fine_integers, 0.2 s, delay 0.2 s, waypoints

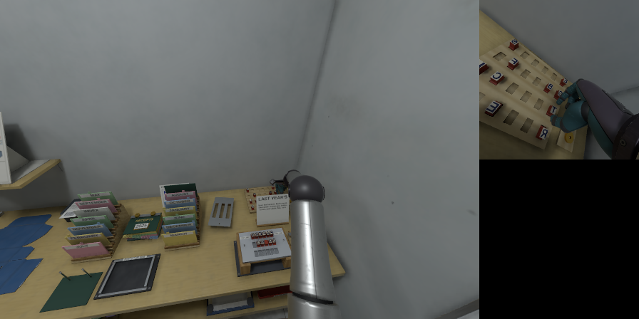R 745 -154 51, -9 -1 -100, 99 8 -9, 13, tips 15 27 124, 15 67 125, 6 43 74, -10 40 66, -21 39 60. Base. Camera 33 146 784, 84 -6 -54, -7 -100 0
74543,-15428,5133,-20884,-22633,998,1338,1457,2697,12435,1500,6743,12524,614,4328,7385,-955,4005,6572,-2114,3917,5968,0,0,0

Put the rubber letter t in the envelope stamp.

74540,-15443,4302,-20901,-22630,993,1424,1467,2631,12454,1473,6737,12557,584,4366,7352,-960,4004,6572,-2158,3991,5909,-31,8,1
